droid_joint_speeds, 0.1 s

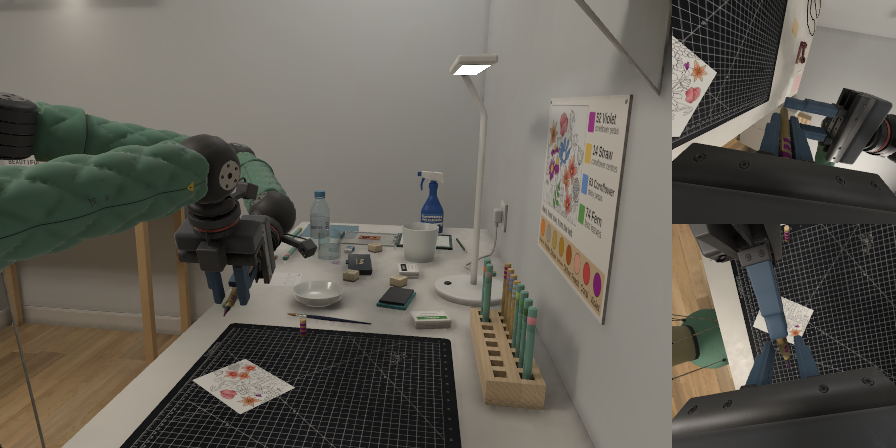R joints 81 42 -82 113 92 -75 -22, 708 -53 180, -1 34 -94, 100 2 0, 28. L joints 74 47 -86 112 128 -28 -147, 707 -21 183, 2 -94 -35, 1 -35 94, 12. Torso joints 611. Base. Camera 997 -750 457, -18 96 -22, 98 19 0

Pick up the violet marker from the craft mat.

[0.01, 0.00, 0.00, 0.01, 0.00, -0.01, 0.01, 0.69, 0.00, 0.00, 0.00, 0.00, 0.00, 0.00, 0.00, 1.00, 0.000, 0.000, 0.000, 0.00]
